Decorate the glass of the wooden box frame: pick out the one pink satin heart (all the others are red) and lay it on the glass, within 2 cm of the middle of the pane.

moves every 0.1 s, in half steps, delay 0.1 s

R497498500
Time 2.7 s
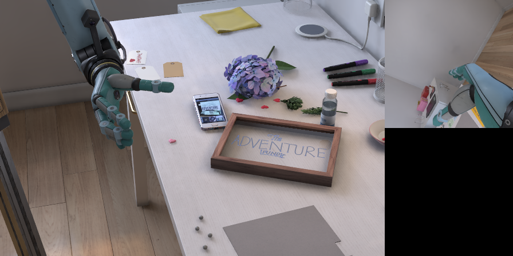C533 R480633474583496445446513417096t515488623i521606624m504606625r487607622l472604602e419548511

Rm500498500
Ri498500500m500481499r500489501l500498501
Ri496500500m500456485r500458494l502476507
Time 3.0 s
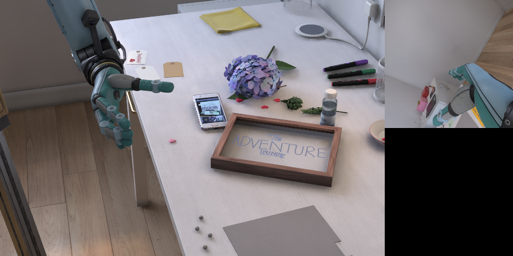C533 R480633474583496445446513417096t515488623i521606624m504605625r487606622l472604602e419548511

Ri495500500m502445462r502437467l506446496
Rm502459456r503449447l507439468
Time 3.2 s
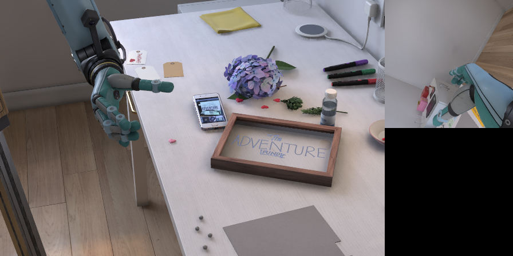C533 R480633474583496445446513417086t515488623i518605624m504573618r487577620l473589608e419548511

Ri498500500m502482469r502476456l505461455
Rl501489465
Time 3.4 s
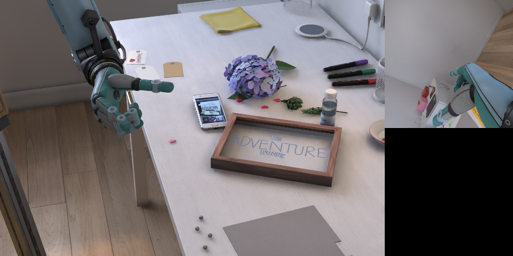C533 R480633474583496445446513417072t515488623i516604624m506545585r490540580l478541587e419548511

Rm500499494r500500496l500501484
Ri499500500m500500495r500501496
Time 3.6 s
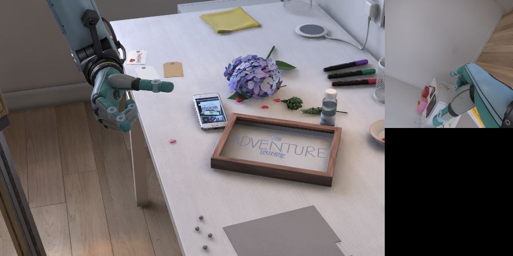C533 R480633474583496445446513417072t515488623i516605624m506544579r490539570l478538564e419548511

R500510510508502503500t500503501i500496501r500501496l501500497
R502528524520504507500t500507501i500493501
